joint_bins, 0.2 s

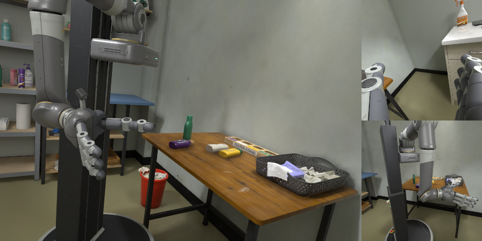R joints 94 78 0 109 69 105 -111, 295 -456 979, 96 -27 -8, -28 -91 -32, 152, tips 0 -92 176, 30 90 178, 0 90 178, -30 90 178. Torso joints 968. Base. Camera 534 -987 1162, -19 96 -19, 97 22 13

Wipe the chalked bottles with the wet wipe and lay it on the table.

128 128 128 128 128 128 128 255 128 128 128 128 128 128 128 128 128 128 128 128 128 151 129 151
